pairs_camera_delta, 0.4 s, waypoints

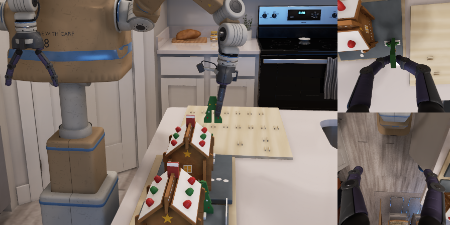R -405 -91 1342, 2 95 31, 99 3 -13, 126, tips 0 -74 146, 0 74 147. L 151 -4 1378, -13 93 34, 17 -31 94, 2, tips 0 10 145, 0 -9 146. Base. Camera 604, -2 -95 -30

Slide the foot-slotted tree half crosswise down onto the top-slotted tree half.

R: rotation rx=+0.0 ry=+0.0 rz=-0.1 | L: position x=-3 y=+20 z=+2 rotation rx=-0.5 ry=-1.9 rz=-0.6 grip=-2 thumb thumb_x=+0 thumb_y=-7 thumb_z=-2 index index_x=+0 index_y=+11 index_z=-5 | base forward=+0 left=+0 turn_left=+0.0
